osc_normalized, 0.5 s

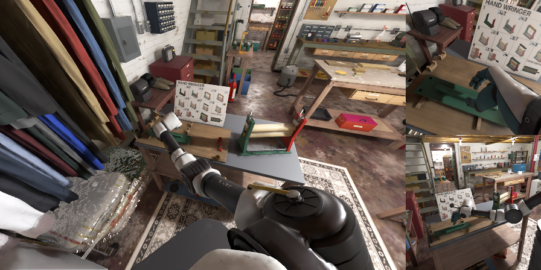R 715 -244 81, 32 26 -91, 61 -79 -1, 27, tips 15 26 124, 23 68 125, 6 68 125, -10 40 66, -21 39 60. Base. Head -35 43. Camera 79 -50 674, 57 -41 -71, -57 -82 2

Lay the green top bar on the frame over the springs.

[0.013, 0.052, -0.040, 0.009, -0.016, 0.030, 0.42, 0.000, 0.000, 0.000, 0.000, 0.000, 0.000, 0.000, 0.000, 0.000, 0.000, 0.000, 0.000, 0.000, 0.000, 0.000, 0.000, 0.000, 0.000, 0.000, 0.000]
